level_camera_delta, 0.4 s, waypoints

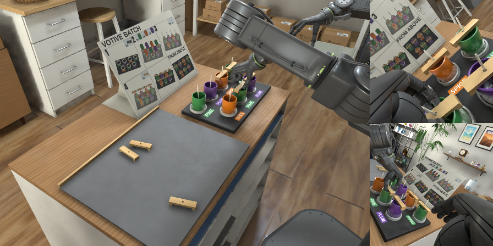R 480 475 1150, -34 90 -28, -94 -34 5, 81, tips 13 -10 103, 18 89 104, 3 90 105, -11 90 102, -24 88 86. L 213 575 962, 0 100 0, 83 0 -56, 14, tips 12 -25 104, 20 -52 105, 5 -52 105, -9 -36 47, -19 -36 43. Base. Camera 662, 0 62 79, 100 -1 0

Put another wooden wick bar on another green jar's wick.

R500500500500500500500i500500500 L500501500500500500505t500503500i500497500m500497500r500500500l500500500 B500500500
